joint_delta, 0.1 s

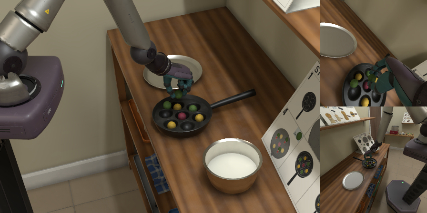R joints -44 54 -8 111 -12 -22 17, 445 307 100, 0 0 -100, 80 60 0, 19, tips 15 28 124, 24 61 125, 7 63 126, -10 42 58, -22 41 52. Torso joints 821. Camera 619 -1037 1120, -14 77 -62, 99 12 -7

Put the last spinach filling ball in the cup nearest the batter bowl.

R573531489510490457509485t500508498i499497499m500495498r500499500l501500501
